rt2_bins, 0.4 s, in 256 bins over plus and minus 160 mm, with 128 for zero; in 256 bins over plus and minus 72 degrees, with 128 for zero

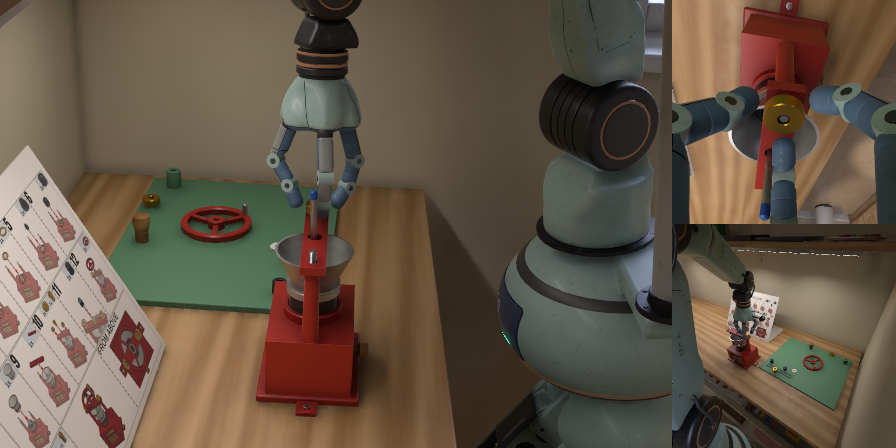R 340 193 201, -1 14 -99, -94 34 6, 39, tips 0 -28 147, 24 14 147, -24 13 146. Base. Camera 312 1267 692, 0 -90 -44, -100 -3 4

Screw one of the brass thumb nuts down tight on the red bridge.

0 128 128 128 127 120 182 185 128 128 128 128 128 128 128 128 128 128 128 128
